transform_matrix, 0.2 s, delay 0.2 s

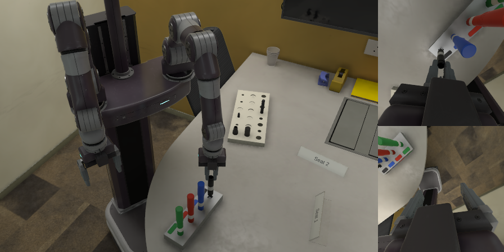R 342 -264 318, 0 0 -100, 0 -100 0, 94. L 417 103 153, 0 -1 -100, -55 -83 1, 18. Base. Camera 1148 -443 1184, -64 40 -65, 54 84 -1
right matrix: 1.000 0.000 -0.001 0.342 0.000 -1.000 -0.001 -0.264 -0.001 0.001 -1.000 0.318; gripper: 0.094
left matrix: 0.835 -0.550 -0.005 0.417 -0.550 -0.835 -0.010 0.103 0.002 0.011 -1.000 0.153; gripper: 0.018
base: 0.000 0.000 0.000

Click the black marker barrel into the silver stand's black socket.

right matrix: 1.000 0.000 -0.001 0.342 0.000 -1.000 -0.002 -0.264 -0.001 0.002 -1.000 0.318
left matrix: 0.836 -0.548 0.006 0.416 -0.548 -0.836 -0.014 0.102 0.013 0.009 -1.000 0.147; gripper: 0.000
